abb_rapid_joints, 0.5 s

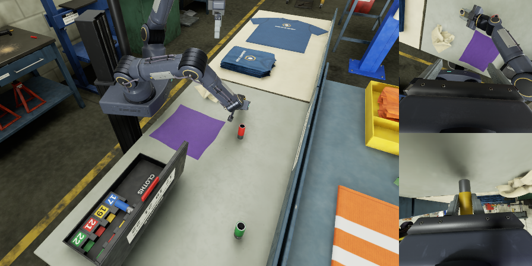R joints 9 67 6 81 59 33 48, 599 -29 61, 27 77 -58, -94 33 0, 29. L joints -45 40 -2 49 -13 104 42, 443 -61 472, 0 0 -100, 0 -100 0, 110. Torso joints 576. Base. Camera 487 -1035 855, -9 68 -73, 99 12 -1
T_ROB_R: MoveAbsJ [9.4,66.6,6.3,81.2,59.1,33.1,47.6], vmax, fine, tool0;
T_ROB_R: g_MoveTo 28.7;
T_ROB_L: MoveAbsJ [-45.4,40.4,-2.1,49.5,-13.4,103.9,42.0], vmax, fine, tool0;
T_ROB_L: g_MoveTo 110.0;
Set_torso [575.9];
Set_base [0.0,0.0,0.0];

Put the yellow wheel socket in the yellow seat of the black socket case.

T_ROB_R: MoveAbsJ [15.7,51.5,3.7,96.5,52.0,35.3,36.2], vmax, fine, tool0;
T_ROB_R: g_MoveTo 0.0;
T_ROB_L: MoveAbsJ [-45.4,40.4,-2.1,49.5,-13.5,103.8,42.0], vmax, fine, tool0;
